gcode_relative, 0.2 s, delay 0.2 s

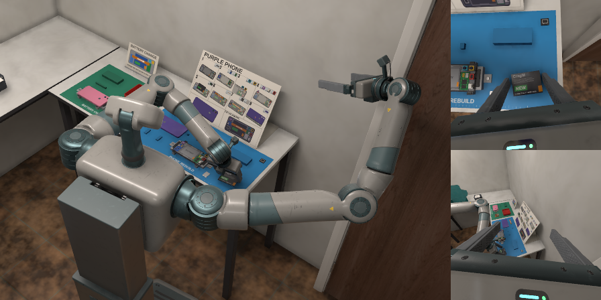R 591 -429 594, 44 78 -44, 83 -54 -13, 128. L 523 -108 26, 42 0 -91, 0 -100 0, 83. Base. Camera -727 -650 1537, 64 29 -71, 46 -89 5

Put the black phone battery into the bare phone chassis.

T2 G91 G1 X0.0 Y0.0 Z0.0 A0.0 B0.0 C0.0 S69.9
